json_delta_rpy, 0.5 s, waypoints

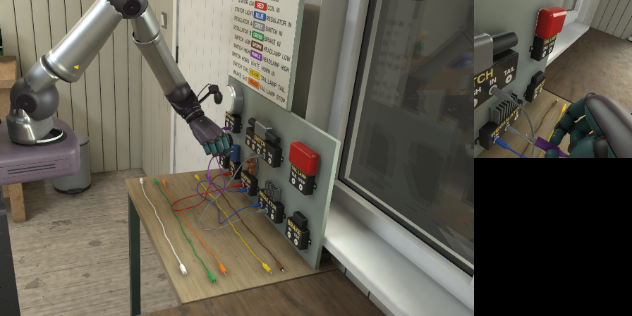R 548 -130 209, 38 -10 -92, 2 -99 12, 0, tips 18 35 106, 19 56 108, 7 45 62, -10 43 56, -22 42 51. Base. Camera -85 -1220 742, 49 78 -39, 86 -50 7

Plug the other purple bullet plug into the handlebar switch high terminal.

{"arm": {"position": {"x": 60.9, "y": -4.8, "z": -4.3}, "rotation": {"roll": -0.8, "pitch": 0.2, "yaw": -8.6}, "thumb": {"thumb_x": 1.3, "thumb_y": 10.1, "thumb_z": -5.0}, "index": {"index_x": 2.5, "index_y": -11.0, "index_z": -6.8}, "middle": {"middle_x": 0.0, "middle_y": 0.0, "middle_z": -0.1}, "ring": {"ring_x": -0.1, "ring_y": 0.2, "ring_z": -0.3}, "little": {"little_x": 0.4, "little_y": -0.2, "little_z": 0.8}}, "base": {"forward": 0.2, "left": 0.0, "turn_left": 0.0}}
